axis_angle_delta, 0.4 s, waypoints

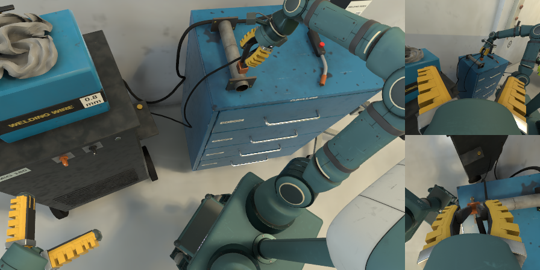R 391 -411 1225, 33 32 -89, 70 -71 0, 40. L 439 213 1410, 14 -99 -7, -99 -14 -2, 87. Camera 275 157 1887, 11 -37 -92, -83 -55 12

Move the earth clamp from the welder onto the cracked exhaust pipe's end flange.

right position: -1.7 -1.0 -0.1; rotation: -0.72 0.69 -0.03 0.4; gripper: 3.0
left position: 0.0 0.0 0.0; gripper: 8.7
